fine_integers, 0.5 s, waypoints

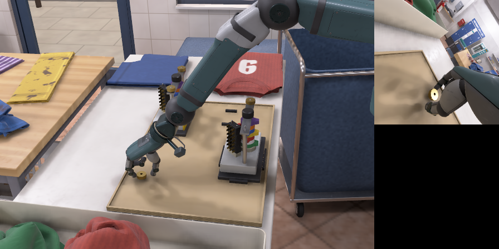R 578 -445 28, -9 -19 -98, 90 -43 0, 22, tips 15 22 124, 16 75 126, 6 43 73. Base. Camera 932 547 805, -38 -77 -52, -88 48 -5
57839,-44535,2829,25495,16156,-2726,2200,1506,2191,12434,1552,7475,12578,584,4308,7320,0,0,0

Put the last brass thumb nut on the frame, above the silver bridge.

58472,-44834,2795,25494,16170,-2710,2158,1515,2196,12430,1562,7302,12571,574,4308,7341,-5,0,-3
